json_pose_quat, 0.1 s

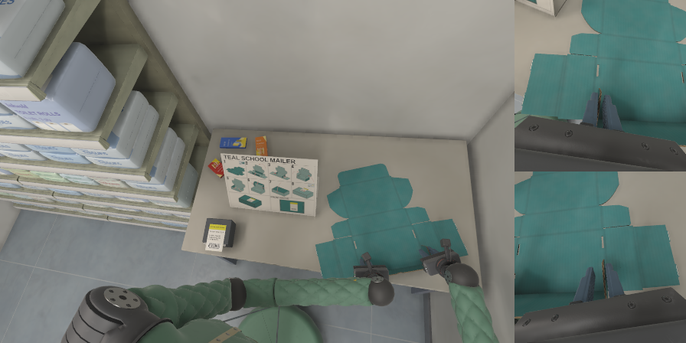R 704 -361 71, 39 38 -84, 73 -68 3, 21. L 559 -183 71, 45 31 -84, 52 -85 -4, 10. Base. Camera 324 -118 1325, 27 36 -89, 50 -84 -19
{"right": {"position": [0.704, -0.361, 0.071], "rotation": [0.100, -0.877, -0.386, -0.268], "gripper": 0.021}, "left": {"position": [0.559, -0.183, 0.071], "rotation": [0.093, -0.925, -0.254, -0.266], "gripper": 0.010}, "base": [0.000, 0.000, 0.000]}

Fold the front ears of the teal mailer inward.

{"right": {"rotation": [0.099, -0.877, -0.387, -0.267], "gripper": 0.028}, "left": {"position": [0.560, -0.183, 0.071], "rotation": [0.094, -0.925, -0.255, -0.266], "gripper": 0.023}}
